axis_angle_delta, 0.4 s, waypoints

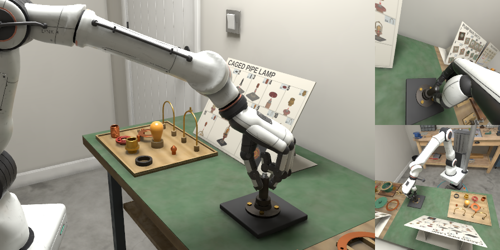R 702 -5 94, 0 0 -100, 99 -17 -1, 1, tips 14 50 175, 24 82 178, 9 63 99, -14 59 89, -31 58 80. Camera 477 -852 554, 5 94 -35, 100 -6 -1

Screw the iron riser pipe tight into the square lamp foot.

position: -0.1 0.4 0.1; rotation: 0.44 0.46 -0.77 0.3; gripper: 1.1; thumb: 0.7 -0.8 0.1; index: -0.2 0.6 0.0; middle: 0.0 0.0 0.0; ring: 0.0 0.0 -0.1; little: 0.1 0.0 -0.1
